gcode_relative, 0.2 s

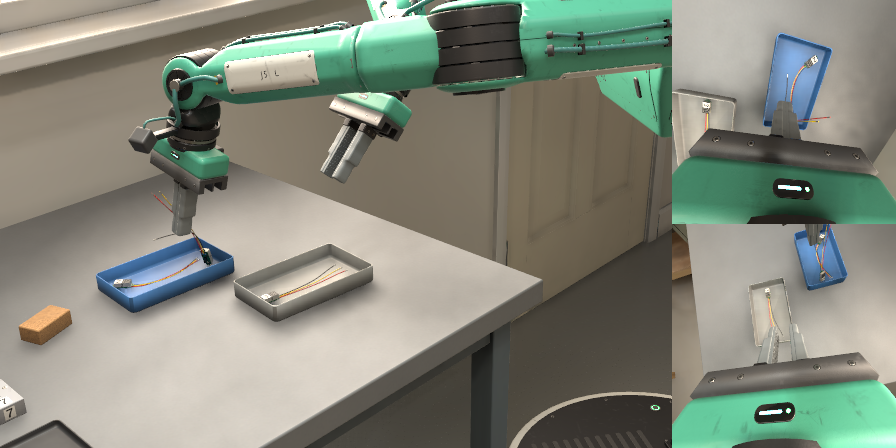R 597 120 139, 58 32 -75, 49 -87 0, 17. L 816 147 91, 21 -3 -98, 57 -81 15, 0. Camera 739 1360 631, -10 -90 -42, -99 13 -5

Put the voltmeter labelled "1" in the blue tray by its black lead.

T1 G91 G1 X0.1 Y0.4 Z-0.1
T2 G91 G1 X8.6 Y6.8 Z-8.0
